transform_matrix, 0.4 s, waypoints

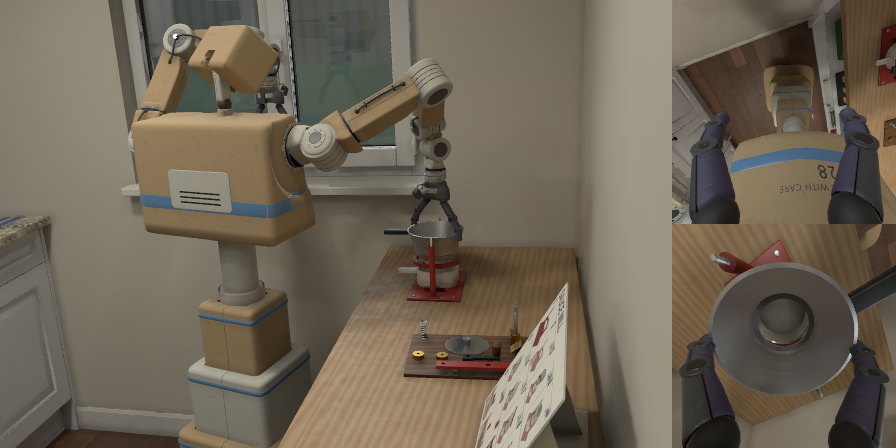R 328 -441 160, -2 2 -100, 35 94 1, 126, tips 0 -83 141, 0 82 141. L 281 38 422, 0 0 -100, 0 -100 0, 126, tips 0 75 146, 0 -74 147. Base. Camera -1490 -1182 783, 83 48 -29, 48 -87 -7
right matrix: -0.937 0.350 -0.016 0.328 0.349 0.937 0.021 -0.441 0.022 0.014 -1.000 0.160; gripper: 0.126; thumb: 0.000 -0.083 0.141; index: 0.000 0.082 0.141
left matrix: 1.000 0.000 -0.002 0.281 0.000 -1.000 0.002 0.038 -0.002 -0.002 -1.000 0.422; gripper: 0.126; thumb: 0.000 0.075 0.146; index: 0.000 -0.074 0.147
base: 0.000 0.000 0.000

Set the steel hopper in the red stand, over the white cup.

right matrix: -0.937 0.350 -0.012 0.328 0.349 0.937 0.022 -0.440 0.019 0.017 -1.000 0.133; thumb: 0.000 -0.054 0.150; index: 0.000 0.033 0.151
